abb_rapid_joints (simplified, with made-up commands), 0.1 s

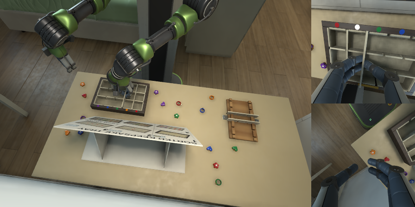R joints 20 -13 107 -40 -102 -83, 323 -381 114, -1 0 -100, 53 85 0, 22, tips 0 -20 146, 12 19 146, -12 19 146. L joints -43 8 75 28 -62 124, 391 -111 48, -1 12 -99, -1 -99 -12, 0, tips 0 8 144, 12 -7 147, -12 -7 146. Torso joints 761. Base. Camera 797 56 730, -48 -3 -88, -11 99 3
T_ROB_R: MoveAbsJ [19.6,-12.7,107.1,-39.8,-101.7,-83.3], v10, fine, tool0;
T_ROB_R: g_MoveTo 22.1;
T_ROB_R: Set_thumb [0.0,-20.1,145.7];
T_ROB_R: Set_index [11.5,19.1,146.4];
T_ROB_R: Set_middle [-11.5,19.1,146.4];
T_ROB_L: MoveAbsJ [-42.6,7.7,75.3,27.6,-62.2,123.8], v10, fine, tool0;
T_ROB_L: g_MoveTo 0.0;
T_ROB_L: Set_thumb [0.0,8.0,144.4];
T_ROB_L: Set_index [11.5,-6.7,146.6];
T_ROB_L: Set_middle [-11.5,-7.4,146.1];
Set_torso [761.3];
Set_base [0.0,0.0,0.0];

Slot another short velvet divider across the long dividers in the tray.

T_ROB_R: g_MoveTo 22.2;
T_ROB_R: Set_thumb [0.0,-19.6,145.7];
T_ROB_R: Set_index [11.5,19.2,146.4];
T_ROB_R: Set_middle [-11.5,19.2,146.4];
T_ROB_L: MoveAbsJ [-42.7,7.6,74.5,27.6,-61.0,123.1], v40, fine, tool0;
T_ROB_L: Set_thumb [0.0,-10.0,135.4];
T_ROB_L: Set_index [11.5,11.2,136.9];
T_ROB_L: Set_middle [-11.5,7.4,139.4];
Set_base [0.1,0.0,0.0];
